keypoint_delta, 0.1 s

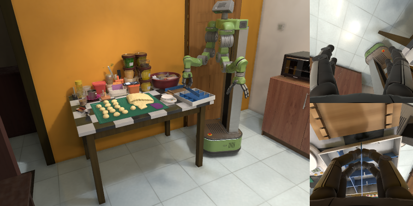R 287 664 1976, 0 100 -1, 93 0 35, 0, tips 18 -6 146, 18 7 146, -18 7 146, -18 -6 146. L 633 617 1592, 0 100 0, -74 0 67, 126, tips 18 74 147, 18 -74 147, -18 -74 147, -18 74 147. Base. Camera 754, -2 39 92, 100 4 0

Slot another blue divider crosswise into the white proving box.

R500500486501500496498500502t500519489i500472483m500473484r500526485 L500500500500500500500500500 B500500500
